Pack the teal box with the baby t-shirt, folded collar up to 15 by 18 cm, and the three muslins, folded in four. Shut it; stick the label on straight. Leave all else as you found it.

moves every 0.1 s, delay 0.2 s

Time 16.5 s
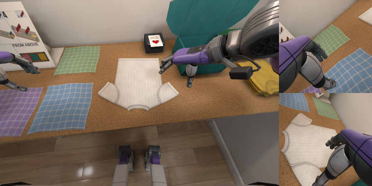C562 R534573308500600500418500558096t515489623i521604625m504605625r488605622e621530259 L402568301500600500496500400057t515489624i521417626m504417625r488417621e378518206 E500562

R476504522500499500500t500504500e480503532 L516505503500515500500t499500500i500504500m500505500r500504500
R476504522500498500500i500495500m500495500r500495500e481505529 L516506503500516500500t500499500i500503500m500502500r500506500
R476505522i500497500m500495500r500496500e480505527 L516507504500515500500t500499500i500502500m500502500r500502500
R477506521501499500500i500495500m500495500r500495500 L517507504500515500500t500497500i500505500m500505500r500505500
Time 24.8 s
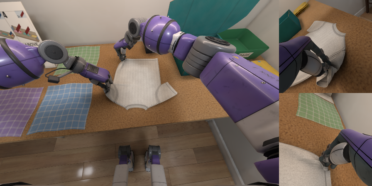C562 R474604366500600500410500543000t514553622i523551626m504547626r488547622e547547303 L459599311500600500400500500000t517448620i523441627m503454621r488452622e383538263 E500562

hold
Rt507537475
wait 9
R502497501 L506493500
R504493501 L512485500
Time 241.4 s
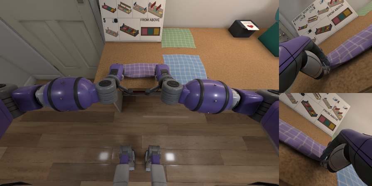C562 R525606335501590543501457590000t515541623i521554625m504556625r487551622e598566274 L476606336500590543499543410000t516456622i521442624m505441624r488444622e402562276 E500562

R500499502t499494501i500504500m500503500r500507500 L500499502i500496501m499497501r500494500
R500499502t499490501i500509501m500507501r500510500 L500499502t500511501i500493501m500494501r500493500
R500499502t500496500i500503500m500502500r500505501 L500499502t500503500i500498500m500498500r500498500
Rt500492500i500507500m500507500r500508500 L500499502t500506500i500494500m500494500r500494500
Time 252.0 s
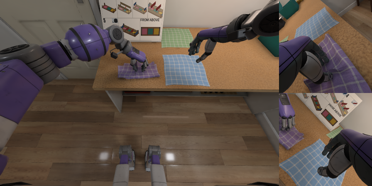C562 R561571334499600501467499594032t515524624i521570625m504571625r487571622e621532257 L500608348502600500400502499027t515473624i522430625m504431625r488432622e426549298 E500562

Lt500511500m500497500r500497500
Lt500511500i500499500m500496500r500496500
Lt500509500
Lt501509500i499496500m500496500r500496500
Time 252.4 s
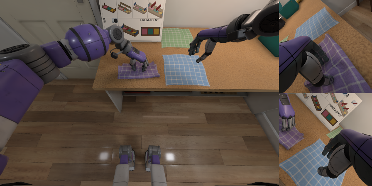C562 R561571334499600501467499594032t515524624i521570625m504571625r487571622e621532256 L500608348501600500400501499039t514482624i521427625m504429625r488428622e426549298 E500562

Li499496500
Lt501506500i499494500m500495500r500496500
Lt501504501i500494501m500495501
Lt501505501i500493500m500493501r500496500
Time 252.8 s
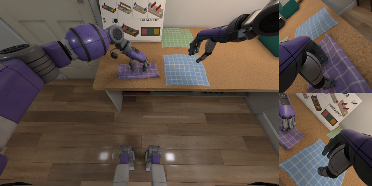C562 R561571334499600501467499594032t515524624i521570625m504571625r487571622e621532256 L500608348501600500400501499049t515489624i521424625m504425625r488424622e426549298 E500562

L499502500t501504501
Lt501505500i500495500m500493500r500496500
Li501500500
hold
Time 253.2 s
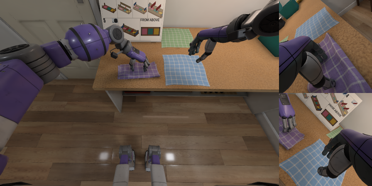C562 R561571334499600501467499594032t515524624i521570625m504571625r487571622e621532256 L500608348501600500400501499057t515489625i521417625m504418626r487419622e426549298 E500562

Lt500502500i501500500r500501500
L499502500t500494500i500502500m500502500r500504500
L499498500t501487499i499505500m500505499
L499492500t501484499i499507500
L500483501t501489499i500506500m500505500r500503500
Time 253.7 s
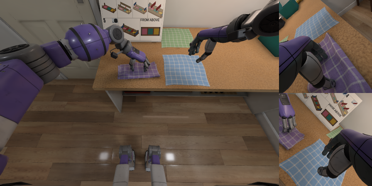C562 R561571334499600501467499594032t515524624i521570625m504571625r487571622e621532257 L500608348501600500400501499058t515489624i522417625m504415625r487419622e426549298 E500562

L501478500t499510501i500497500m500499501r500496500
L501484500e497489502
L500493500
hold
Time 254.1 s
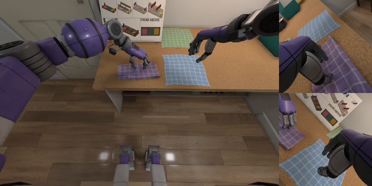C562 R561571334499600501467499594032t515524624i521570625m504571625r487571622e621532256 L500602348501600500400501499041t516477624i521423625m504420625r487421622e425546298 E500562

hold
L507500501t500498500i500502500m500502500r500502500
L516500501500499500500t501495500r500506500
L524499501500497501500t500497500m500502500r500502500
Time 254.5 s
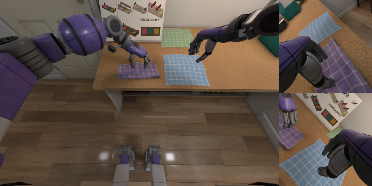C562 R561571334499600501467499594032t515524624i521570625m504571625r487571622e621532256 L500600348501600500400501499055t515489625i521418625m504418625r487417622e424544299 E500562

L527499501501496501500r500504500
L528499501501497500500t500494499i500504499m500503499
L527501500500497500500t500498500i500502500m500503500
L526505501t500497500i500502500m500502500
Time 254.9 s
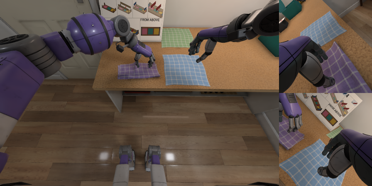C562 R561571334499600501467499594032t515524624i521570625m504571625r487571622e621532256 L508600349501600500400501496050t515485625i521420625m504420626r487421622e430544301 E500562

L524509500t501493499i500504500m500503500
L518510500t500501500i500501500m500501500e516502502
L513510499
L506510500
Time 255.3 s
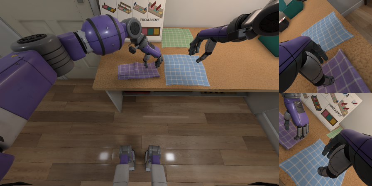C562 R561571334499600501467499594032t515524624i521570625m504571625r487571622e621532256 L519602349500600500400500493042t515480624i521424625m504423625r487423622e439545303 E500562

L502511500500499500500
L500509500
L500506500
L500504500
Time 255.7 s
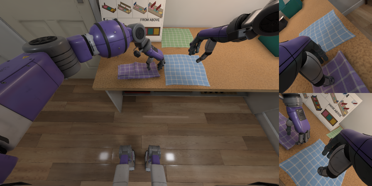C562 R561571334499600501467499594032t515524624i521570625m504571625r487571622e621532256 L523606349500600500400500493044t515483624i521424625m504424625r487423622e443547303 E500562

L500504500
hold
Lt500499500
hold
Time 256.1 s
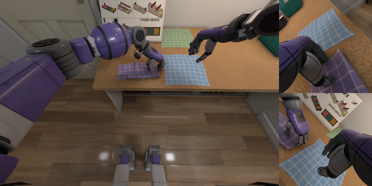C562 R561571334499600501467499594032t515524624i521570625m504571625r487571622e622532257 L523608349500600500400500492045t515483624i521424625m504424625r487423622e443548303 E500562

hold
L498503500
L497503500
L496503500t501499500
L496503500t500499500i500502500m500501500r500501500
L497503500t500496500i500503500m500502500r500506500
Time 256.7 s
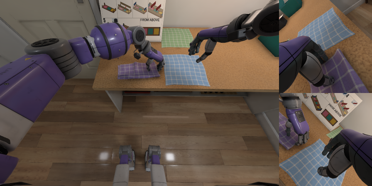C562 R561571334499600501467499594032t515524624i521570625m504571625r487571622e621532257 L522608349500600500400500492043t515482624i521424625m504424625r487423622e443548303 E500562

L497503499t500491499i500506500m500504500
L497503499t501487498i500508499m500505499r500505500
Lt501487498i500507499m500505499r500503500
L498503500i500507499m500505499r500504500
